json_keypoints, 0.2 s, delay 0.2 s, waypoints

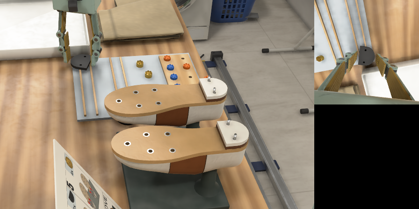R 767 -490 901, 0 0 -100, 94 -34 0, 70. Base. Camera 818 810 1737, -17 -77 -62, -98 18 5
{"arm": {"points": [766.9, -489.4, 1021.5, 724.4, -474.4, 901.5, 809.1, -505.0, 901.5]}, "base": [0.0, 0.0, 0.000]}

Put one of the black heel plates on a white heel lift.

{"arm": {"points": [766.8, -489.3, 1020.1, 735.7, -478.5, 900.1, 797.8, -500.9, 900.2]}, "base": [0.1, 0.6, 0.000]}
